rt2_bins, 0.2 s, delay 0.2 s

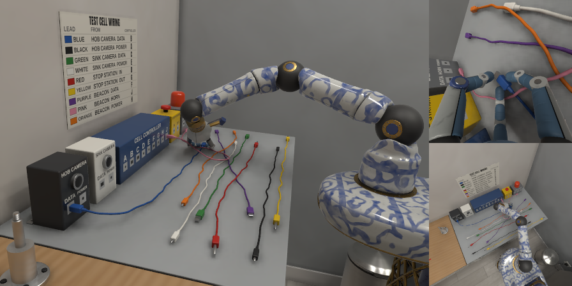R 654 -230 18, 4 -75 -66, -3 66 -75, 25, tips 0 -22 146, 17 9 145, -18 9 145. Base. Camera 317 962 433, 23 -92 -32, -96 -26 7

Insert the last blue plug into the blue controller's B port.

0 128 128 128 128 128 128 255 128 139 122 114 120 119 142 120 120 128 128 128
